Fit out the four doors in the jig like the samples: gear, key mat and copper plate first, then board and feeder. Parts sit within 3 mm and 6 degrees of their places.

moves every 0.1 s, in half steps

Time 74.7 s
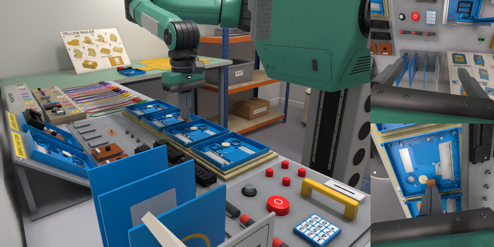C521 R501564428499600502417500444000e462487511 L526504312500600501546501411110e615474295

R590508472
R576516477
R554524483
R529528492
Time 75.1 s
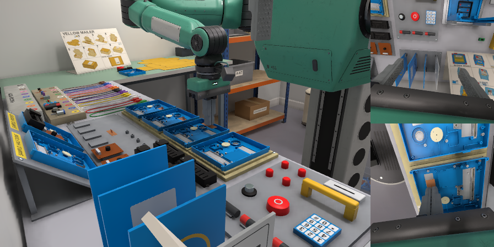C521 R515569423499600502417500444000e461490495 L526505312500600501546501411110e615474295

R512520499
R504508502
hold
hold
R501506502
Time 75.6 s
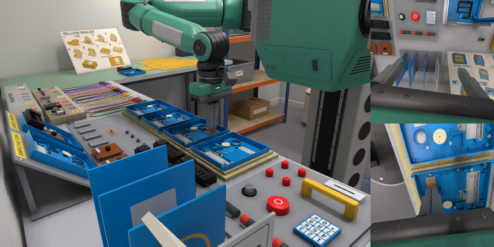C521 R516571423499600502417500444000e461492494 L526505312500600501546501411110e615474295

R501510502
R501510502e499500498
R499508503
R499506503
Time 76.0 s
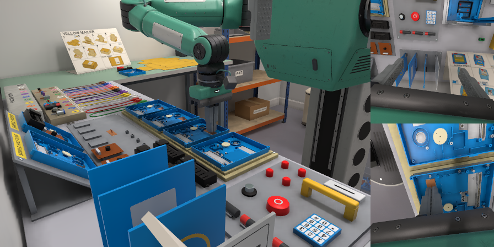C521 R516573423500600502417501443000e461492493 L526504312500600501546501411110e615473295

hold
R501500502
hold
hold
R499500503500500500513
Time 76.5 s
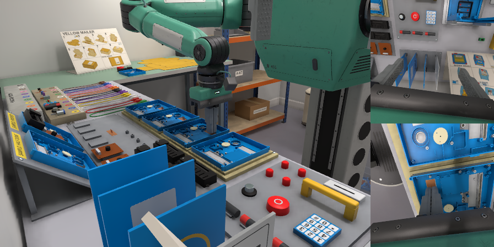C521 R516573423500600501417500443000e461493493 L526505312500600501546501411110e615474295

hold
hold
R501498502
R501496502
R501484502
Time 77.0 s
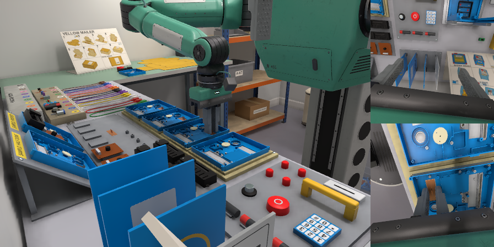C521 R516573423500600502417501444013e461493493 L526505312500600501546501411110e615474295

R497472502
R477464506
R455464512
R426476517
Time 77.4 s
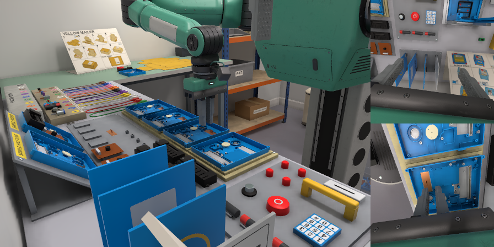C521 R510567424500600502417501444013e461489499 L526505312500600501546501411110e615474295

R404488520
R397496523e504494565
R397498523
R397498520498498501500
